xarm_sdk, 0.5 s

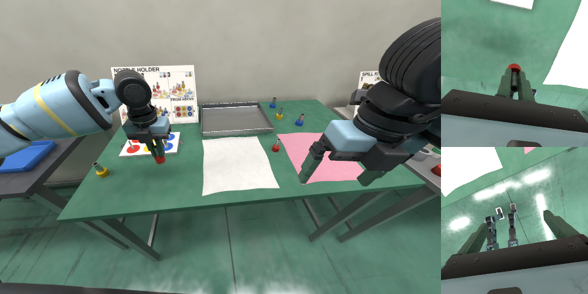R 373 -216 231, 0 0 -100, 0 -100 0, 110. L 517 225 137, 0 1 -100, 9 -100 -1, 14. Base. Head 3 43. Camera 187 4 478, 73 4 -68, 5 -100 0
right.set_servo_cartesian([373.4, -216.3, 231.0, 180.0, -0.1, 0.0])
right.set_gripper_position(850)
left.set_servo_cartesian([517.4, 224.7, 137.0, -179.6, 0.2, 5.4])
left.set_gripper_position(110)
base.move(0.0, 0.0, 0.0)
head.move(2.8, 42.9)

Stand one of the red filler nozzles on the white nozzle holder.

right.set_servo_cartesian([373.5, -216.4, 230.8, 180.0, -0.1, 0.0])
left.set_servo_cartesian([517.8, 224.5, 136.9, -179.6, 0.2, 5.4])
left.set_gripper_position(10)
base.move(64.5, -35.8, -2.0)
